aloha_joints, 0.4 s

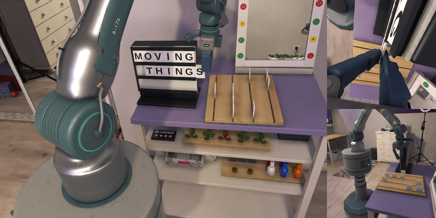R joints -1 35 96 6 50 65, 602 24 152, -2 8 -100, 93 38 1, 3. Torso joints 162. Camera -179 -437 638, 60 54 -58, 61 -79 -11
[-0.010, 0.612, 1.677, 0.100, 0.870, 1.127, 0.03, 0.162]

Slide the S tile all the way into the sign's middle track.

[-0.025, 0.606, 1.690, 0.102, 0.863, 1.141, 0.00, 0.162]
